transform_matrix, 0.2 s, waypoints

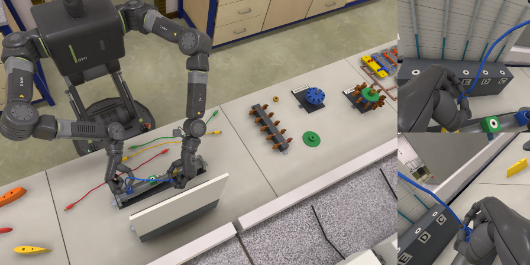R 643 -90 91, 83 33 -45, 36 -93 0, 3, tips 21 34 106, 19 58 108, 6 45 62, -10 43 56, -22 42 51. L 694 53 99, 2 -76 -65, -100 -2 0, 2, tips 17 -34 106, 18 -58 108, 6 -45 62, -10 -43 55, -22 -42 51. Base. Camera 1047 -113 1120, -41 31 -86, 50 86 7
right matrix: 0.417 0.365 0.833 0.643 0.163 -0.931 0.326 -0.090 0.894 0.000 -0.448 0.091; gripper: 0.003; thumb: 0.021 0.034 0.106; index: 0.019 0.058 0.108; middle: 0.006 0.045 0.062; ring: -0.010 0.043 0.056; little: -0.022 0.042 0.051
left matrix: 0.016 -1.000 0.019 0.694 -0.647 -0.024 -0.762 0.053 0.762 0.000 -0.648 0.099; gripper: 0.002; thumb: 0.017 -0.034 0.106; index: 0.018 -0.058 0.108; middle: 0.006 -0.045 0.062; ring: -0.010 -0.043 0.055; little: -0.022 -0.042 0.051
base: 0.000 0.000 0.000

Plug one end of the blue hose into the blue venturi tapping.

right matrix: 0.420 0.367 0.830 0.643 0.164 -0.930 0.328 -0.090 0.893 -0.002 -0.451 0.091; gripper: 0.009; thumb: 0.020 0.029 0.105; index: 0.018 0.065 0.108; middle: 0.006 0.045 0.065; little: -0.021 0.040 0.052
left matrix: 0.015 -1.000 0.022 0.694 -0.642 -0.026 -0.767 0.052 0.767 -0.003 -0.642 0.099; gripper: 0.000; thumb: 0.018 -0.043 0.102; index: 0.019 -0.051 0.105; middle: 0.006 -0.045 0.063; little: -0.021 -0.040 0.052
